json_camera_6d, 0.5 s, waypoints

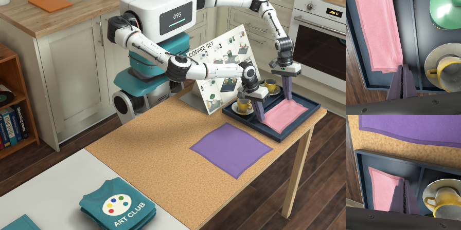R 390 11 1837, 35 75 56, -68 -21 71, 2. L 545 -87 1966, 19 88 43, -70 -19 69, 2. Base. Camera 1931, 1 -80 -61
{"right": {"position": [0.390, 0.011, 1.837], "rotation": [-0.647, 0.628, -0.433, -0.675, -0.207, 0.708], "gripper": 0.002}, "left": {"position": [0.545, -0.087, 1.966], "rotation": [-0.691, 0.433, -0.579, -0.697, -0.187, 0.692], "gripper": 0.002}, "base": [0.000, 0.000, 0.000]}

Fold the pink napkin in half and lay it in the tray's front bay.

{"right": {"position": [0.421, -0.018, 1.778], "rotation": [-0.633, 0.634, -0.445, -0.636, -0.098, 0.765], "gripper": 0.002}, "left": {"position": [0.577, -0.116, 1.907], "rotation": [-0.692, 0.434, -0.577, -0.665, -0.072, 0.743], "gripper": 0.003}, "base": [0.000, 0.000, 0.000]}
